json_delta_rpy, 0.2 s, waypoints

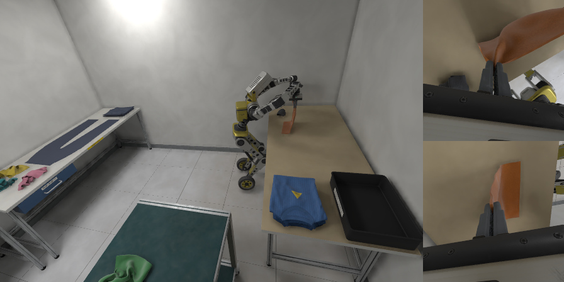R 422 -194 1082, 4 -1 -100, -98 22 -4, 3. L 463 22 1065, -2 -26 -96, -79 -59 18, 4. Base. Camera -172 -1970 1913, -11 84 -54, 99 5 -13

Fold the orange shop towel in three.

{"right": {"position": {"x": 16.3, "y": -4.0, "z": -16.0}, "rotation": {"roll": 0.3, "pitch": -1.2, "yaw": 0.5}, "grip": 0.00}, "left": {"position": {"x": 16.5, "y": -2.9, "z": -17.0}, "rotation": {"roll": -0.4, "pitch": -1.5, "yaw": 0.0}, "grip": 0.02}}
